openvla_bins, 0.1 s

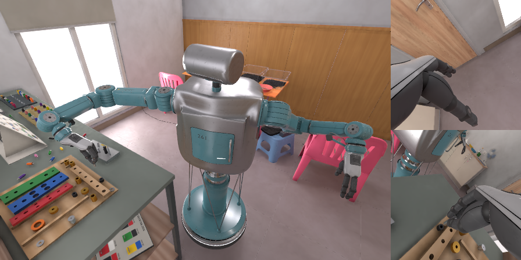R -442 129 829, 14 84 52, 94 5 -33, 1, tips 15 39 124, 24 55 126, 6 56 125. L 589 218 782, 1 83 56, 33 -53 78, 96, tips 15 12 123, 21 -106 124, 4 -106 125. Base. Camera 676, -1 -83 -56

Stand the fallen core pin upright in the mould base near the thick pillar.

123 119 142 127 120 123 0 128 128 128 128 128 128 128 128 128 128 128 128 128 128 128 255 128 128 128 128 128 128 128 128 128 128 128 128
